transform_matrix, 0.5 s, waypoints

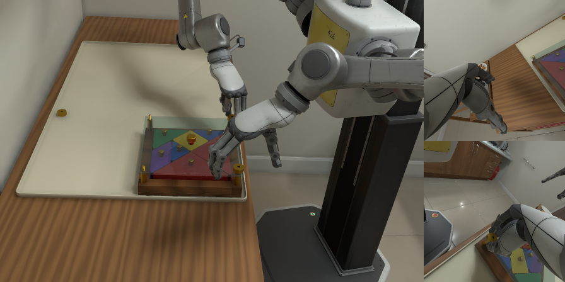R 379 36 93, 0 0 -100, -22 97 0, 19, tips 16 33 134, 26 68 135, 7 68 135, -12 46 60. L 472 423 234, 0 0 -100, -100 0 0, 104, tips 9 10 133, 25 -112 135, 6 -113 135, -11 -113 131. Base. Camera 750 1144 810, -23 -79 -57, -97 24 6
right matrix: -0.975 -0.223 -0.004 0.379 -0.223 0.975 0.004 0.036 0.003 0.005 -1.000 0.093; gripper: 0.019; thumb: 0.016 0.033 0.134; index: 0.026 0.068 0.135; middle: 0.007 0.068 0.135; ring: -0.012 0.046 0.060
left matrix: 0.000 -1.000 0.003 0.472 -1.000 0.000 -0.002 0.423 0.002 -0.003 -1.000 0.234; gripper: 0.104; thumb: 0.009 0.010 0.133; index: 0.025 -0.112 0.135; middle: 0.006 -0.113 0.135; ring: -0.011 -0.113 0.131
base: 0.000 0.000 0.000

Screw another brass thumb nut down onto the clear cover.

right matrix: -0.979 -0.203 -0.002 0.378 -0.203 0.979 0.006 0.037 0.001 0.006 -1.000 0.093; gripper: 0.025; thumb: 0.015 0.029 0.134; index: 0.025 0.072 0.135; middle: 0.006 0.072 0.135; ring: -0.011 0.046 0.060
left matrix: 0.000 -1.000 0.003 0.472 -1.000 0.000 -0.001 0.423 0.001 -0.003 -1.000 0.234
